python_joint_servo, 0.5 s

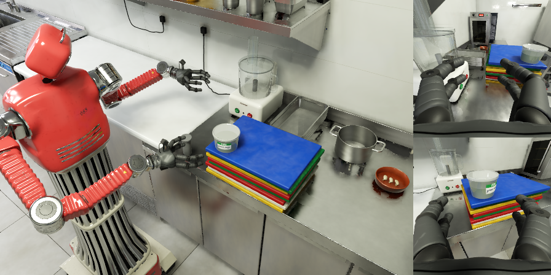R joints 68 13 -88 99 11 -18 146, 477 251 214, 32 93 -17, 94 -33 1, 122, tips 19 -70 146, 18 69 147, -18 69 147, -18 -69 147. L joints -41 15 78 121 -72 47 -141, 229 644 255, 98 16 -7, 16 -99 -1, 64, tips 19 40 146, 18 -40 146, -18 -40 146, -18 40 146. Torso joints 519. Camera 1183 -477 1117, -50 59 -64, 78 62 -4
right.servo_j([1.183, 0.226, -1.539, 1.732, 0.198, -0.318, 2.554])
right.gripper.move(0.122)
right.move_thumb(0.019, -0.070, 0.146)
right.move_index(0.018, 0.069, 0.147)
right.move_middle(-0.018, 0.069, 0.147)
right.move_ring(-0.018, -0.069, 0.147)
left.servo_j([-0.714, 0.268, 1.358, 2.113, -1.261, 0.815, -2.460])
left.gripper.move(0.064)
left.move_thumb(0.019, 0.040, 0.146)
left.move_index(0.018, -0.040, 0.146)
left.move_middle(-0.018, -0.040, 0.146)
left.move_ring(-0.018, 0.040, 0.146)
torso.move(0.519)

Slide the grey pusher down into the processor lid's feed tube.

right.move_thumb(0.018, -0.069, 0.146)
right.move_index(0.018, 0.070, 0.147)
right.move_ring(-0.018, -0.069, 0.146)
left.servo_j([-0.668, 0.140, 1.256, 2.040, -1.070, 1.152, -2.811])
left.move_thumb(0.019, 0.041, 0.146)
left.move_middle(-0.018, -0.041, 0.146)
left.move_ring(-0.018, 0.041, 0.146)
